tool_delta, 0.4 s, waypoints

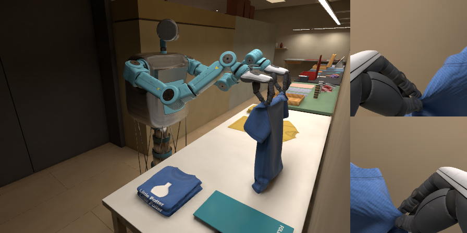R 356 217 757, 27 94 -23, 72 -35 -60, 0, tips 15 36 124, 22 49 125, 3 46 124. L 521 218 958, 27 94 -23, -72 35 59, 0, tips 16 -37 125, 22 -50 125, 5 -45 125. Base. Camera 1413, 0 34 94, 100 1 0

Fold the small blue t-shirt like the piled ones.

R504446523502500500500t504533485i496477488m503492495 L496554523498500500500t504466484i495523488m501508495 B500500500
